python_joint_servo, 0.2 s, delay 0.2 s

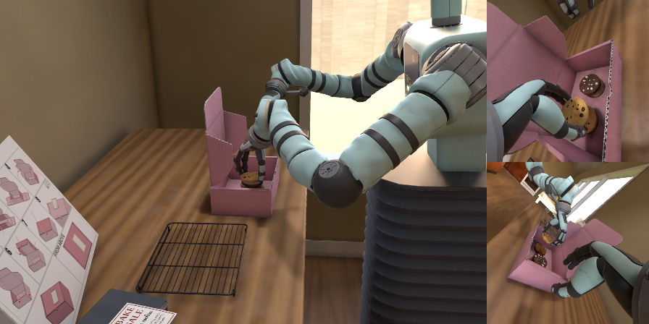R joints 26 51 -14 110 110 -70 -19, 466 -179 945, 14 34 -93, 35 86 37, 40, tips 13 13 105, 18 65 106, 3 66 105. L joints 50 36 -47 108 68 -84 48, 480 41 887, -1 0 -100, -74 67 1, 52, tips 11 -7 104, 18 -72 106, 3 -72 105. Torso joints 255. Base. Camera 327 1194 1378, 14 -92 -37, -99 -14 -3
right.servo_j([0.459, 0.886, -0.247, 1.916, 1.923, -1.225, -0.328])
right.gripper.move(0.040)
right.move_thumb(0.013, 0.013, 0.105)
right.move_index(0.018, 0.065, 0.106)
right.move_middle(0.003, 0.066, 0.105)
left.servo_j([0.874, 0.631, -0.822, 1.885, 1.182, -1.458, 0.843])
left.gripper.move(0.052)
left.move_thumb(0.011, -0.007, 0.104)
left.move_index(0.018, -0.072, 0.106)
left.move_middle(0.003, -0.072, 0.105)
torso.move(0.255)
base.move(0.000, 0.000, 0.000)

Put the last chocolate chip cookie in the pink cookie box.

right.servo_j([0.458, 0.886, -0.246, 1.916, 1.925, -1.224, -0.330])
right.move_thumb(0.012, 0.013, 0.104)
right.move_index(0.018, 0.066, 0.106)
left.servo_j([0.823, 0.574, -0.850, 1.751, 1.068, -1.314, 0.722])
left.gripper.move(0.038)
left.move_thumb(0.013, -0.021, 0.103)
left.move_index(0.017, -0.062, 0.105)
left.move_middle(0.003, -0.067, 0.105)
